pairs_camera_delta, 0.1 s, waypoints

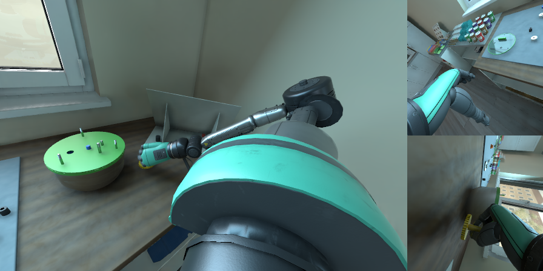R -227 85 568, -65 5 76, -73 24 -64, 0, tips 15 39 123, 17 49 124, 6 45 63, -10 44 56, -22 41 51. L -477 352 -227, -17 83 53, 97 6 22, 96, tips 15 12 123, 21 -106 124, 4 -106 125, -13 -107 122, -28 -104 102. Base. Head -69 28. Camera 473, 18 -83 -53

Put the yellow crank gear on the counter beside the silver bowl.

R: position x=-14 y=+24 z=-1 rotation rx=+1.2 ry=-5.4 rz=-3.4 grip=+1 thumb thumb_x=+1 thumb_y=+12 thumb_z=-4 index index_x=+2 index_y=-12 index_z=-5 middle middle_x=+0 middle_y=+0 middle_z=+0 ring ring_x=+0 ring_y=+0 ring_z=+0 little little_x=+0 little_y=+0 little_z=+0 | L: position x=-1 y=-1 z=+0 rotation rx=-0.1 ry=-0.1 rz=+0.4 | base forward=+1 left=+0 turn_left=+0.0 | head pan=+0.1 tilt=+0.0
